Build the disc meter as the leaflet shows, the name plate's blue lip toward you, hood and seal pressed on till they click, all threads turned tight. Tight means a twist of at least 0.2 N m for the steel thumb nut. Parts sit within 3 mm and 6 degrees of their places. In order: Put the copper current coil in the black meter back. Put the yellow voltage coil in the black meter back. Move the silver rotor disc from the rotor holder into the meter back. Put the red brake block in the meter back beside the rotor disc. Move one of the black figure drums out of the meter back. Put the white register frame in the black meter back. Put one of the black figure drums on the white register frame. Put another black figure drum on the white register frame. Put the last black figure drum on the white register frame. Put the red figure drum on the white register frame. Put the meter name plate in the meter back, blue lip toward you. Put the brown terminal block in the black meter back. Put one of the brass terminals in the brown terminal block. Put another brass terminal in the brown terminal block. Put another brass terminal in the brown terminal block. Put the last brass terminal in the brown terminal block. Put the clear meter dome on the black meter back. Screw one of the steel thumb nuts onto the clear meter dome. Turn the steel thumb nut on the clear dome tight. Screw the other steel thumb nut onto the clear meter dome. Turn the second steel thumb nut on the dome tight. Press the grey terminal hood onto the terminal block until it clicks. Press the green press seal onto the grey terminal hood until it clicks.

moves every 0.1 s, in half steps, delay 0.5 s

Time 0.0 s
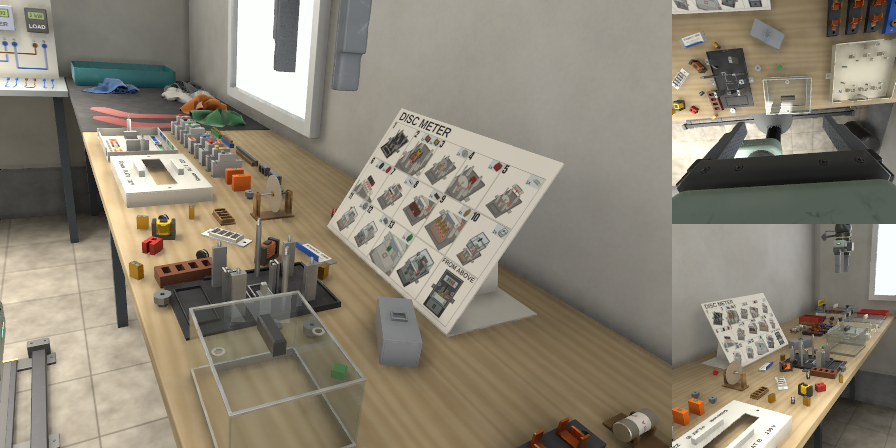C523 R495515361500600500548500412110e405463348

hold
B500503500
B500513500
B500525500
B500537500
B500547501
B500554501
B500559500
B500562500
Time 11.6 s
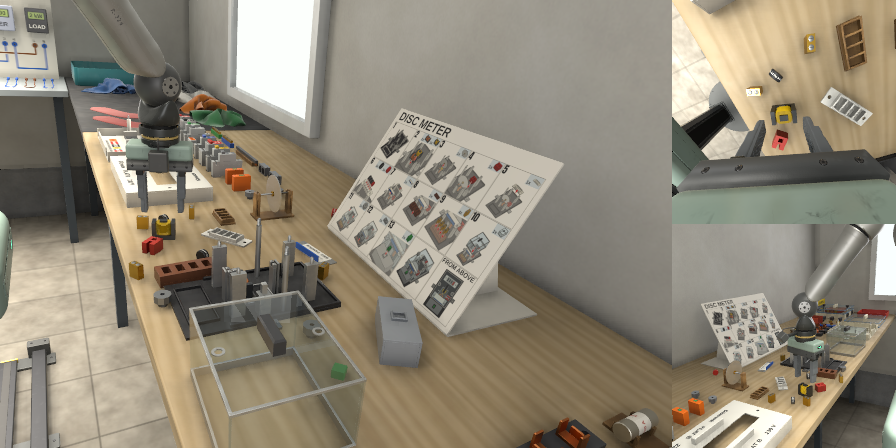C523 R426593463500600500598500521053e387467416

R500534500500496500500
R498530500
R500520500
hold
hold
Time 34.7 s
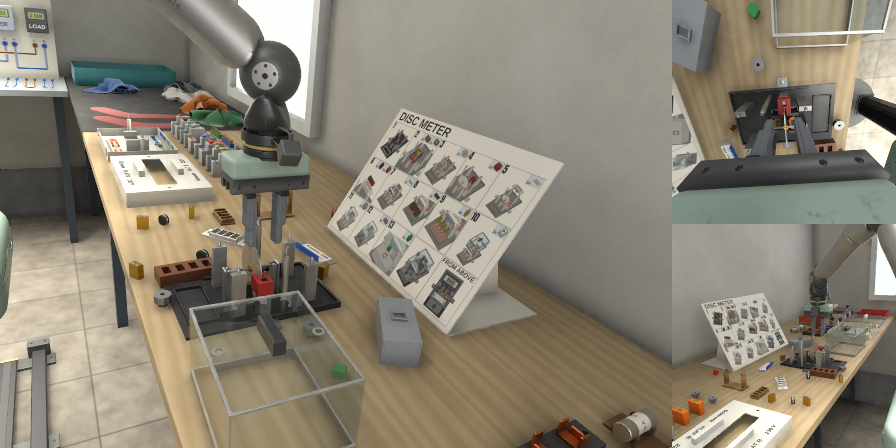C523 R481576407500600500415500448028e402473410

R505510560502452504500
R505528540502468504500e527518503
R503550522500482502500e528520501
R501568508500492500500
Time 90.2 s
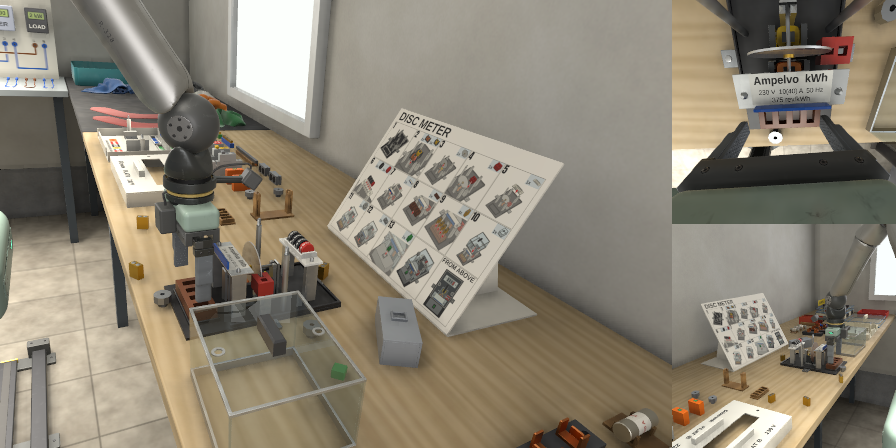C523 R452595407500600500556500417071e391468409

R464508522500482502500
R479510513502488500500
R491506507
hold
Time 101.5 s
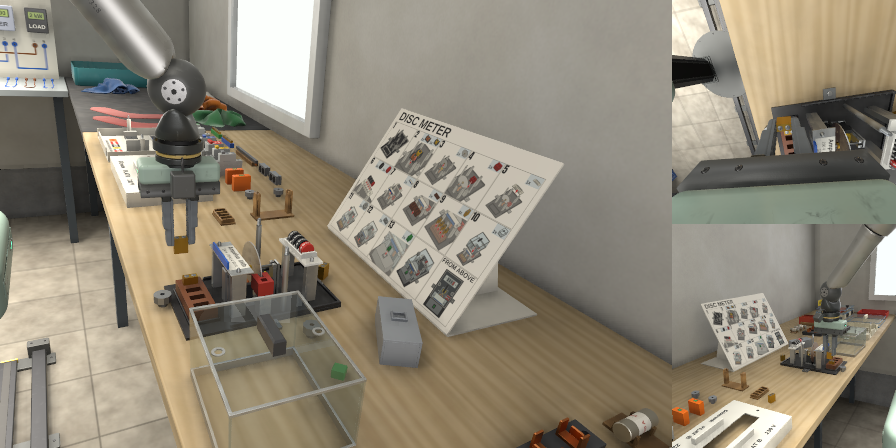C523 R450587414499600500589500545020e385466407

R500516500
hold
R500500500
hold
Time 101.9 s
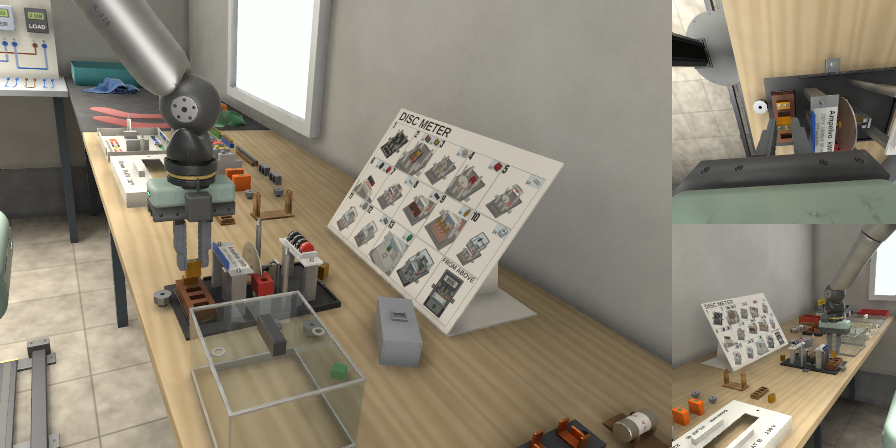C523 R455593406500600499587500549020e392469404

hold
R500502502
R500506502
R500510500
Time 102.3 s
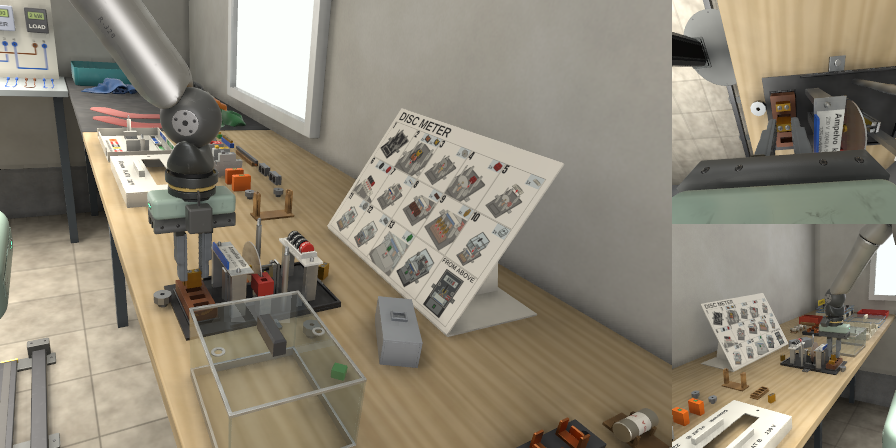C523 R456595406500600500587500549020e394470404

R500510500
R500512500
R500512500
R500510500
R500510500
R500510500
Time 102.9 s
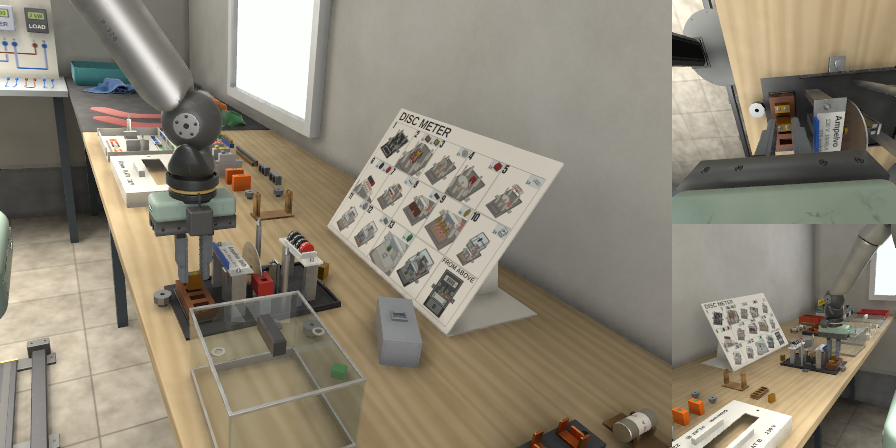C523 R456597407500600500587500549020e396470404

hold
hold
R498502500500500500510
R498502500500500500509
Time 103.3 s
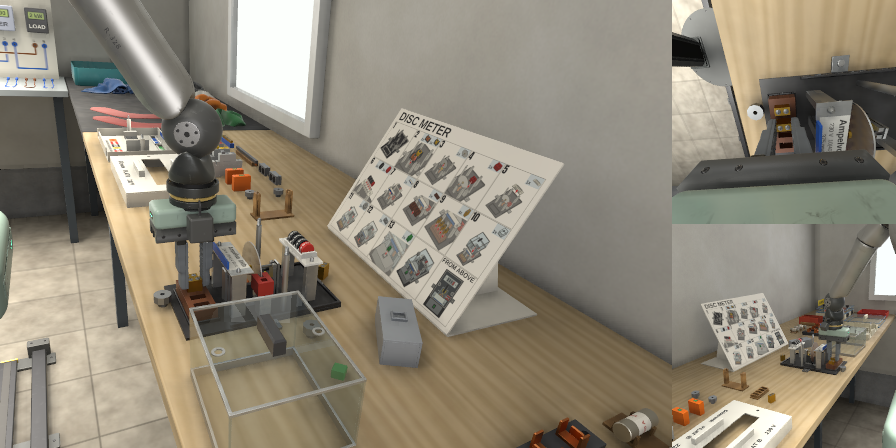C523 R456599407500600500587500549020e398471404

hold
hold
R500494500
R502474500
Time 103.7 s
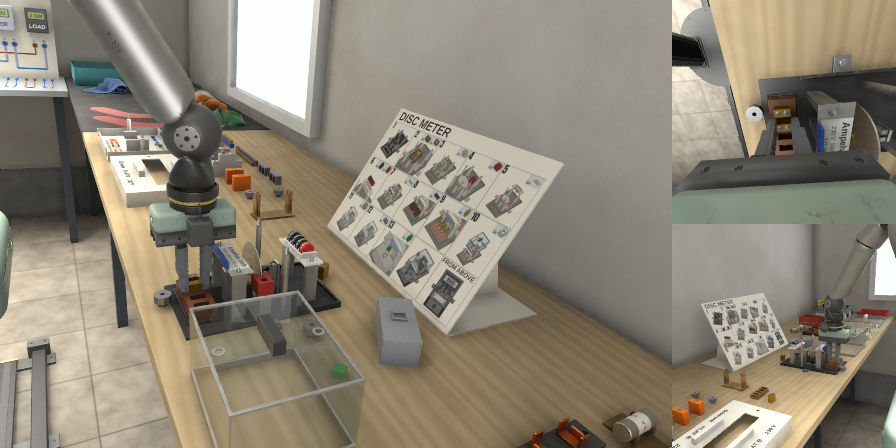C523 R456600407500600499587500549030e398471404

R502450500
R500428500
R502422502500500500503
R513436509500496500500
R530460519500488500500
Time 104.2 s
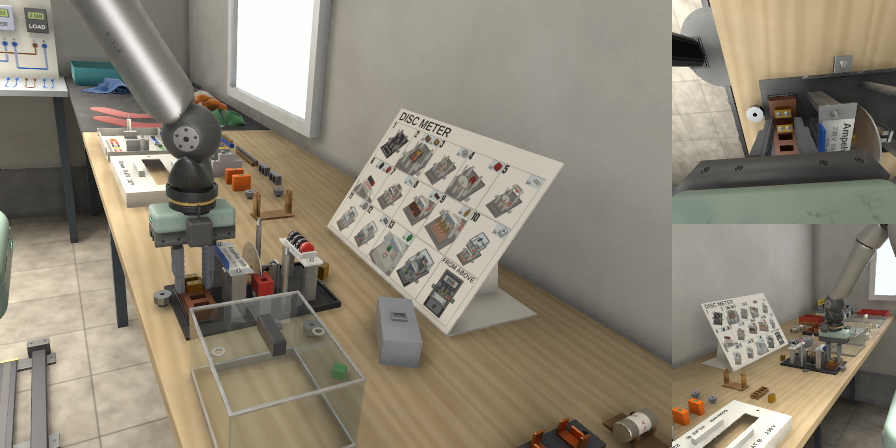C523 R456598407500600499587500549029e396471404

R559480535500478502500
R583494551500470502500
R596500559500464500500
R598500561500462500500e579542501
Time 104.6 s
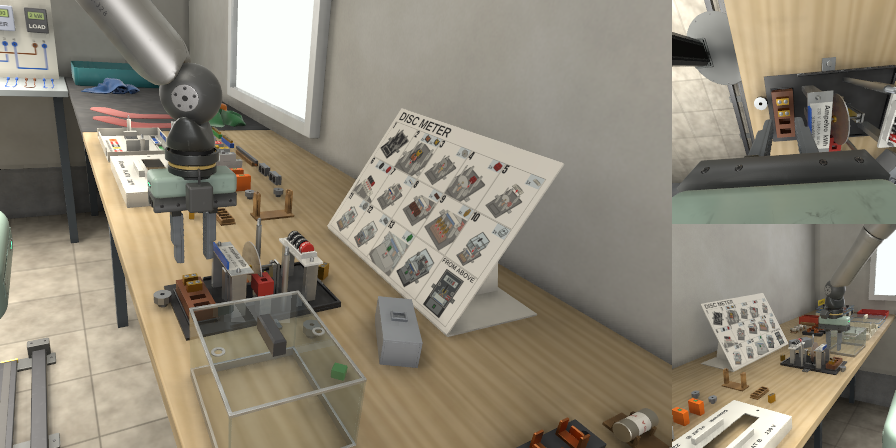C523 R456583407500600499587500549032e386467405

R598502561502462500500
R595502557502462498500
R585502552500466498500
R572508544500474500500
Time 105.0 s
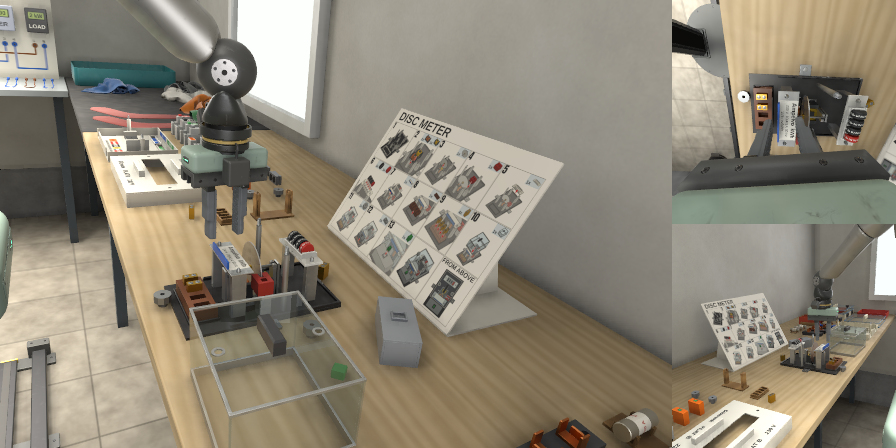C523 R471579416499600499576501565032e398472406

R552528532502482500500
R533546520502486498500
R520560512500492498500
R513562509500496500500
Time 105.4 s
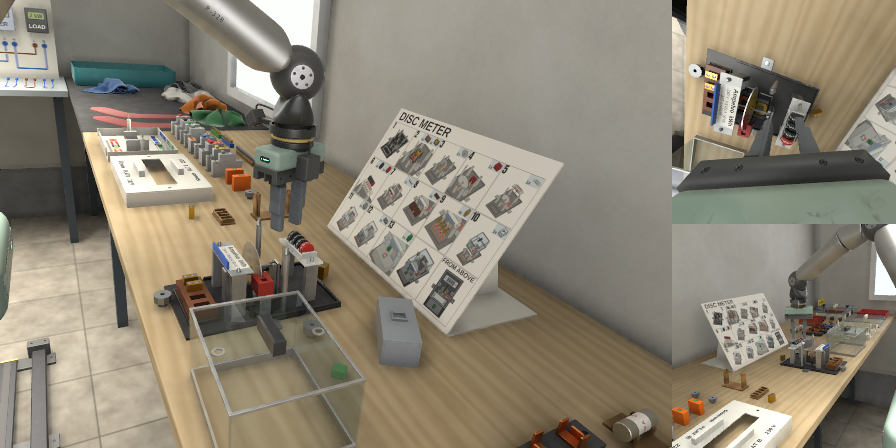C523 R492579429500600500554500584032e416483407

R509550505500498500500
R504532502500498498500
R502512502
hold
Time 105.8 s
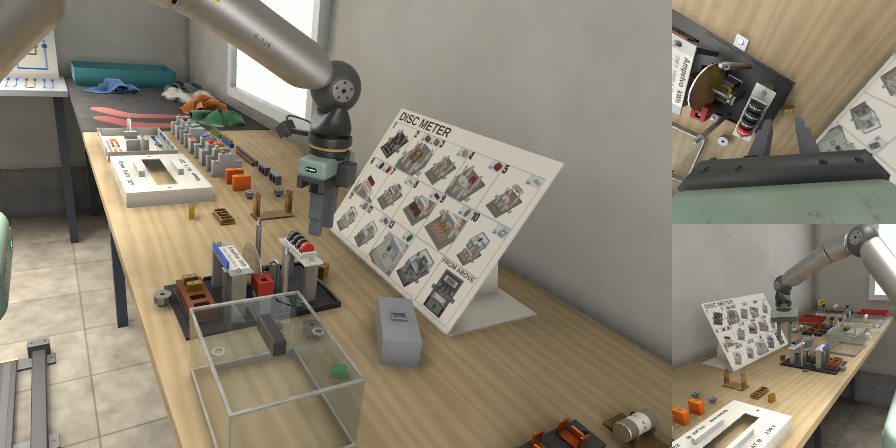C523 R502587435500600500542500591032e425492409

R500500500
hold
R500504500
R500518500
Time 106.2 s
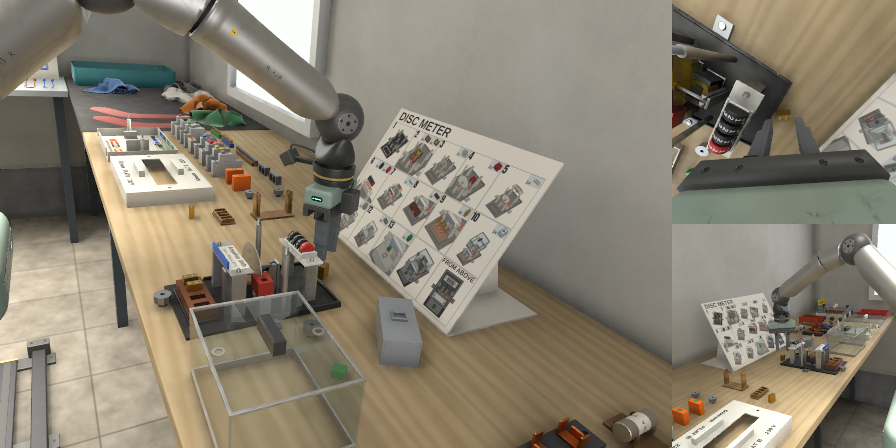C523 R504596436500600500540500591032e429495410

R498530500
R498528500
R500520500
hold
R500504500
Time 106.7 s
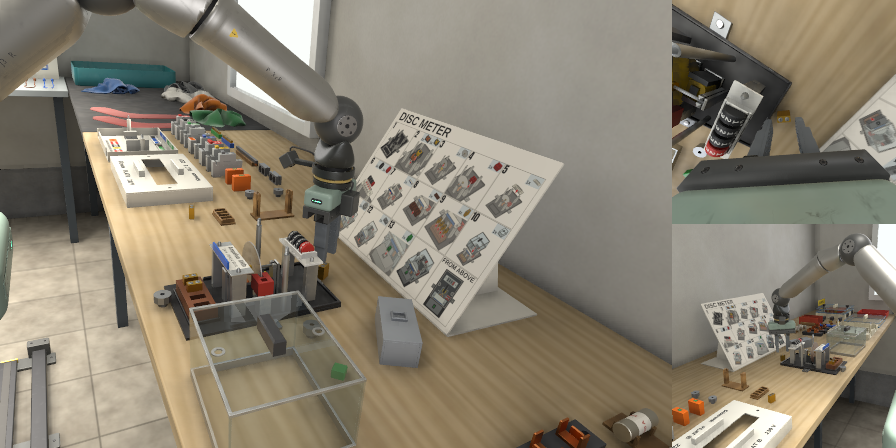C523 R504598436500600500540500591032e429496410

R500500500500500500479
hold
hold
hold
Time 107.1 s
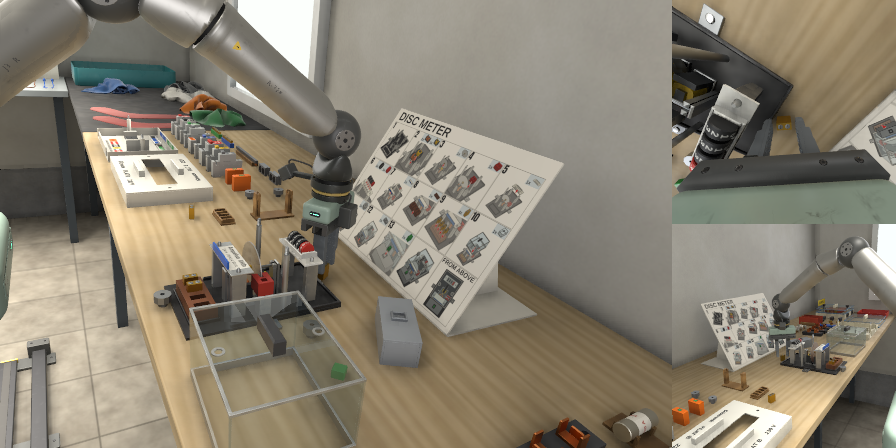C523 R504603436500600500541500591032e431498410

hold
hold
R500476500
R498450498
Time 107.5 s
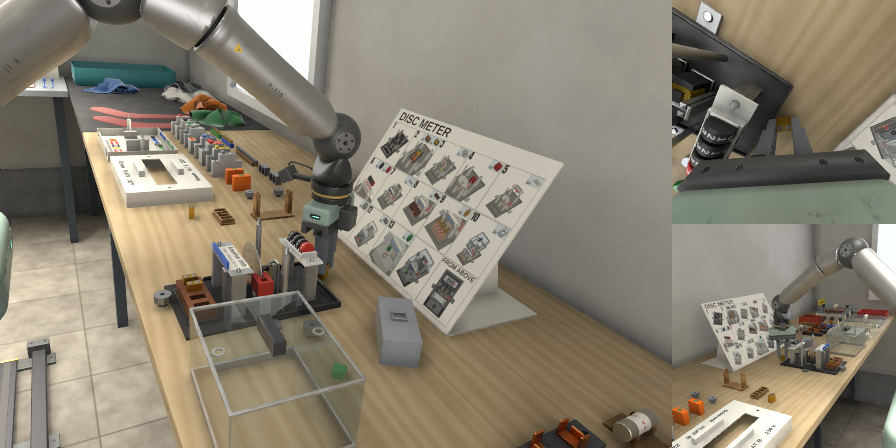C523 R504603436500600500541500591020e431498410

R491422493500504500500
R484404488500508500500
R476406483500510500500
R469422476500512502500
R454452465500518502500
R438476453500524500500
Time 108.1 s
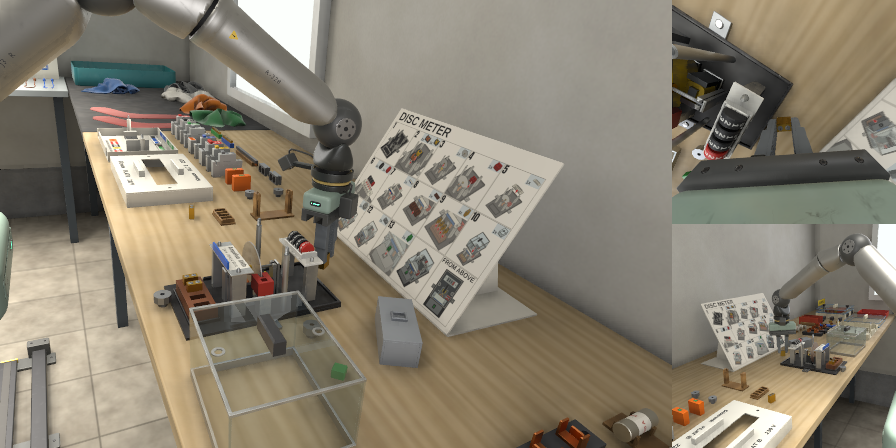C523 R503593436500600500542500591020e427493409

R422490441500532500500
R411498432500536502500
R407500430500536502500
R409502432500536500500
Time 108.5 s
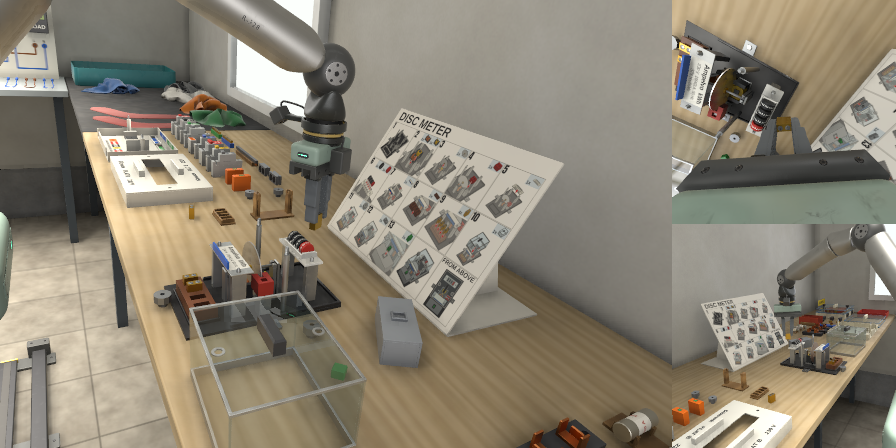C523 R496576430500600500551500586020e415483407

R418508437498534500500
R429516446498528502500
R447536460500522502500
R464556472500514500500
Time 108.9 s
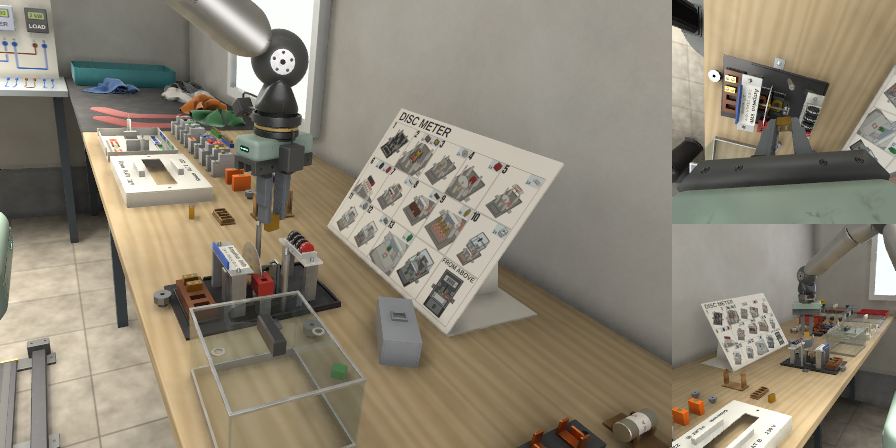C523 R477575416500600500571500570020e399472403

R482568484500508500500
R491566493
R496550498
R498532500
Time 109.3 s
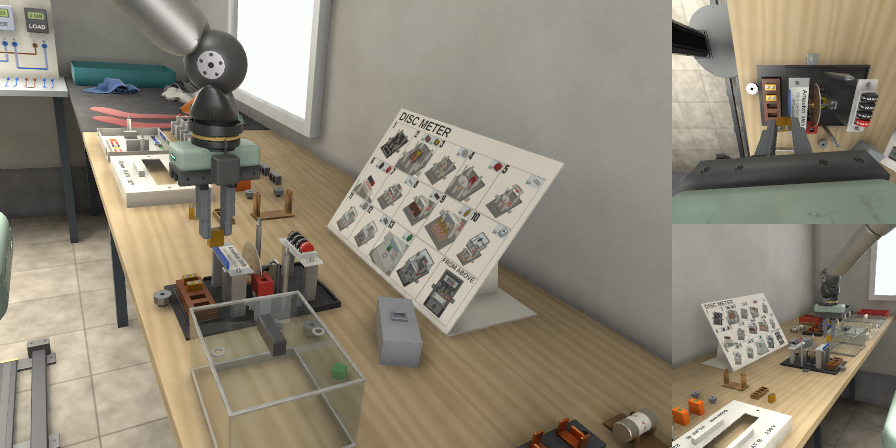C523 R461579404500600500585500552020e388467402

R500514500
hold
hold
hold
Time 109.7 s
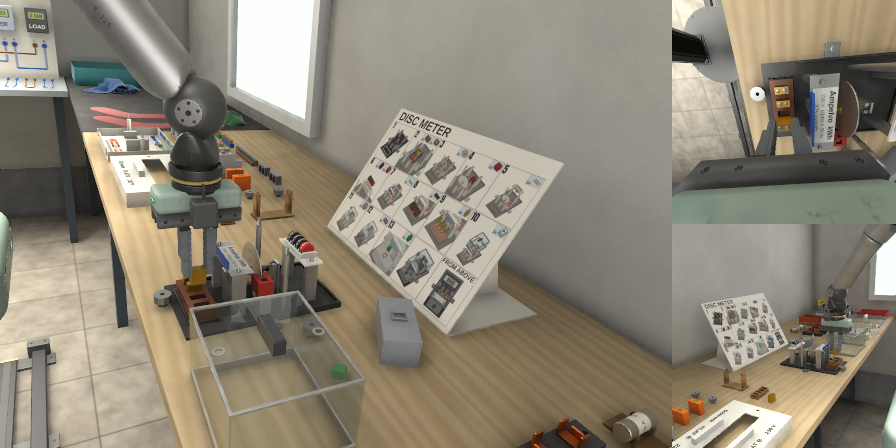C523 R458594402500600500587500549020e394470400

R502504502
R502506502500502500500
R500508500
R500510500
R500512500
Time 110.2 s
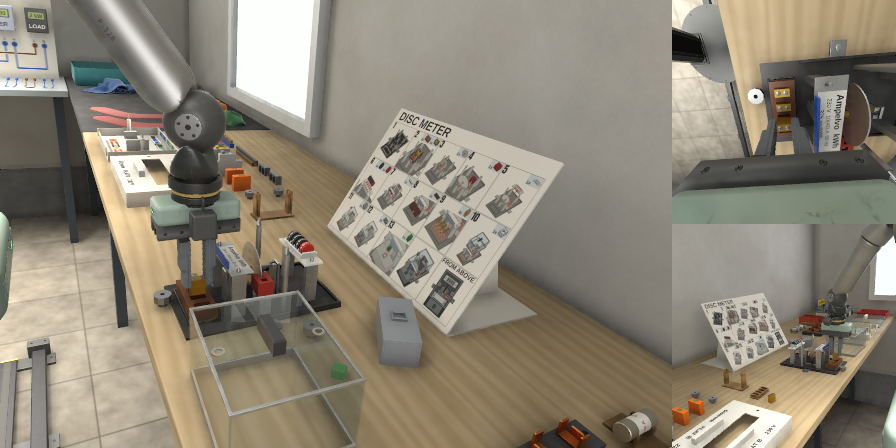C523 R458595402500600500587500549020e395471400

R500512500
R500510500
R500510500
R500510500
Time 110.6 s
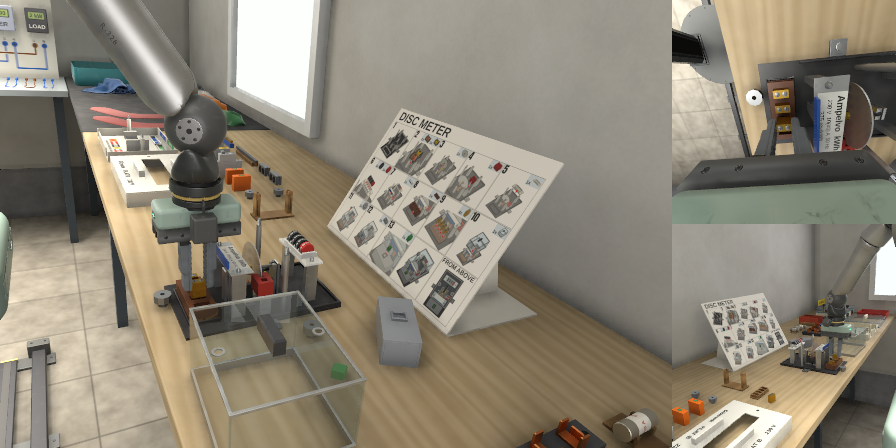C523 R458597402500600500588500548020e397471400

hold
hold
R500502500500500500510
R500502500500500500509
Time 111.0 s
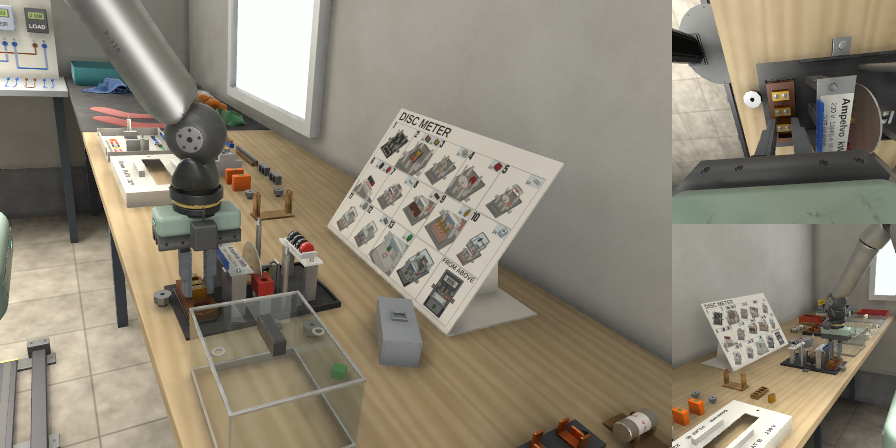C523 R458599402500600500588500548020e399472400

hold
hold
R500494500
R500474500
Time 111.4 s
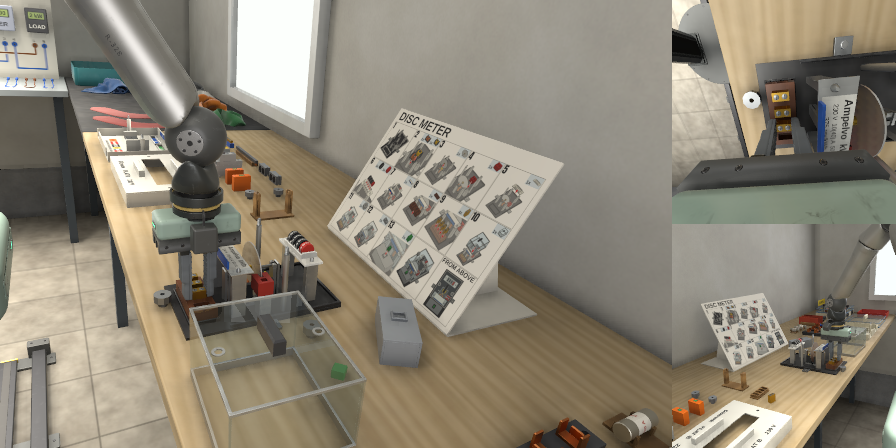C523 R458600402500600500588500548030e399473400

R500452500
R500432500
R500426502500502500503
R495438511500506500500
R493458527500514500500
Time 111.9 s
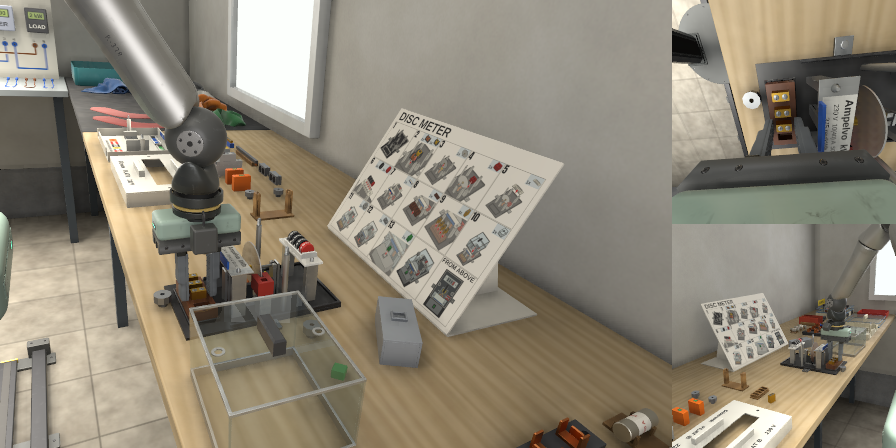C523 R458599402500600500588500548029e397472400

R486482554500530502500
R477500577500546502500
R473510592500556500500
R470514600500560500500
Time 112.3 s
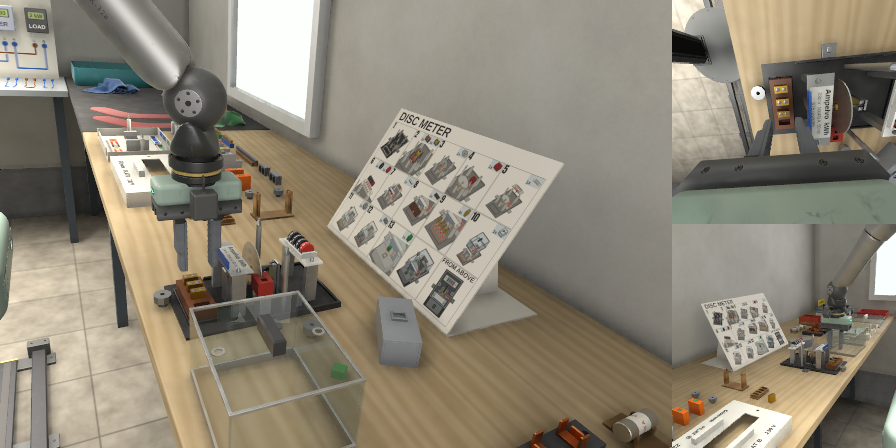C523 R458584402501600500588500547032e387467402

R470516602500562500500
R470518602500562500500
R470520602502562500500
R470520602502562500500
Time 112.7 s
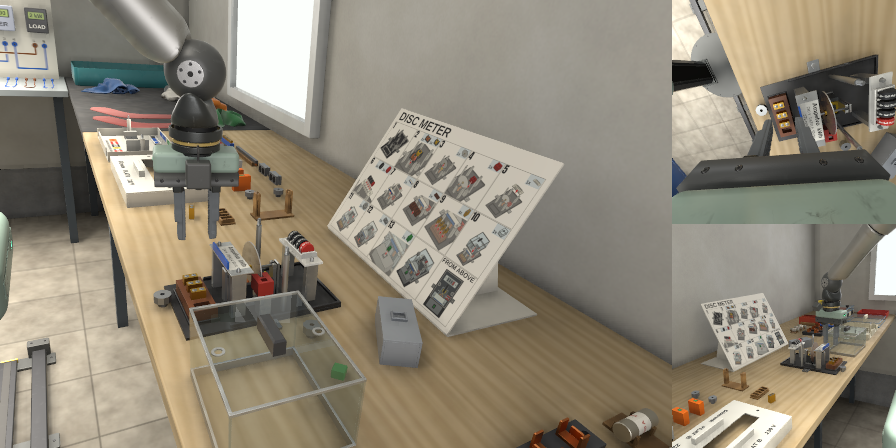C523 R454581416500600500598500522032e384466407

R470520602500562500500
R470520602500562500500
R470520602502562500500
R470520600502562500500
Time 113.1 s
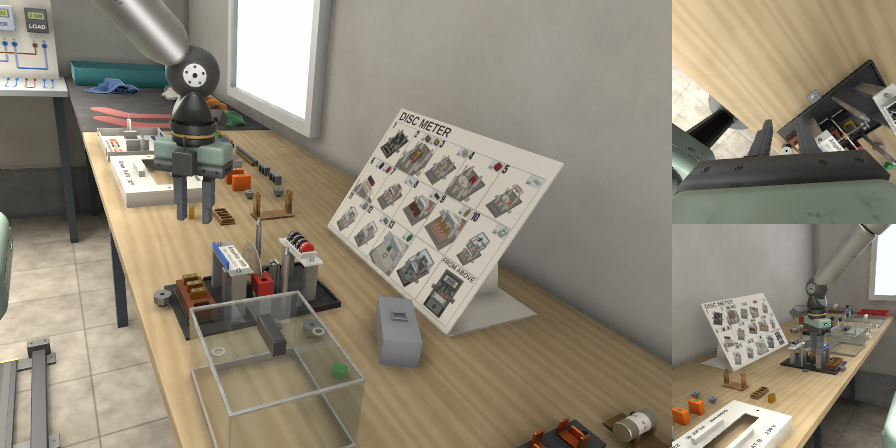C523 R447585441500600500595500469032e385466414

R473518596502560502500
R475518592502556502500
R477518575500546500500
R481516559500536500500
